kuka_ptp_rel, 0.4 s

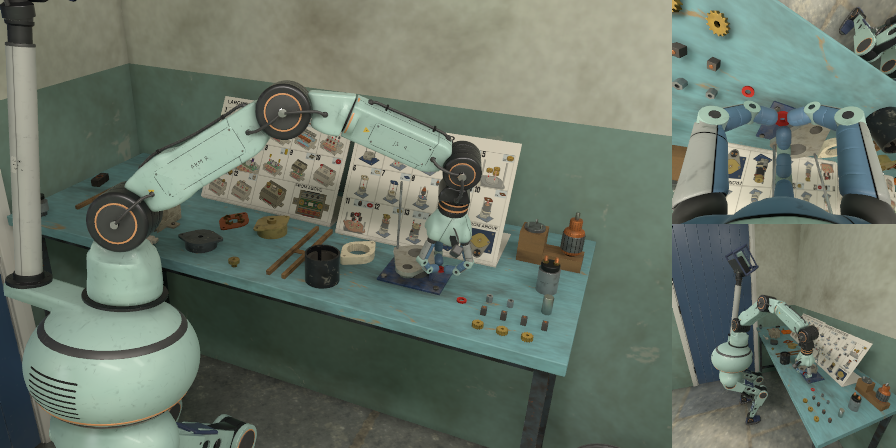R joints 66 46 63 19 73 -159, 269 -551 89, 10 12 -99, 5 99 13, 14, tips 0 -17 132, 12 6 133, -13 7 133. Torso joints 181. Base. Camera -918 -859 783, 81 38 -44, 43 -90 1

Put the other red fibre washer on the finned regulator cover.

PTP_REL {A1 -0.08, A2 0.35, A3 -0.54, A4 -0.06, A5 0.23, A6 0.17}
GRIP(0.0)
SET_base({forward -47.0, left 59.1, turn_left -0.03})
